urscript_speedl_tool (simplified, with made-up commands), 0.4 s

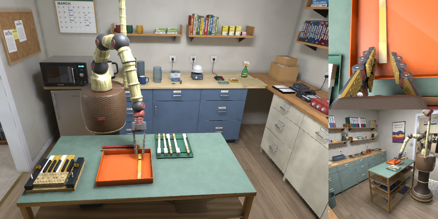R -136 800 1097, 6 85 -53, -99 0 -11, 30. Base. Camera 853, 1 42 91, 100 -2 0

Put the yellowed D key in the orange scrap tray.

speedl(in_tool([0.081, 0.117, -0.077, 0.02, 0.38, 0.36]), a=5)
rq_move(198)
set_base([0.000, 0.000, 0.000])
